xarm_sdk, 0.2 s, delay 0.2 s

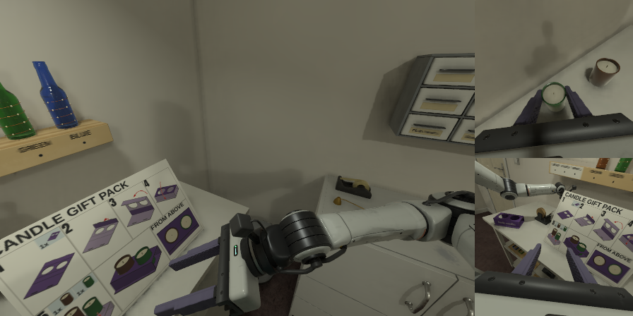R 367 15 998, 30 81 -50, 94 -34 0, 65. L 707 486 865, 71 11 -70, 15 -99 0, 58. Base. Camera 155 -33 1360, 82 -32 -47, -36 -93 0
right.set_servo_cartesian([367.3, 15.1, 998.4, 179.7, -60.1, 70.3])
right.set_gripper_position(435)
left.set_servo_cartesian([706.9, 486.0, 864.6, 179.6, -45.5, 9.1])
left.set_gripper_position(383)
base.move(0.0, 0.0, 0.0)

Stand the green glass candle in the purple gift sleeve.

left.set_servo_cartesian([680.4, 485.3, 901.6, 180.4, -45.6, 7.3])
left.set_gripper_position(317)
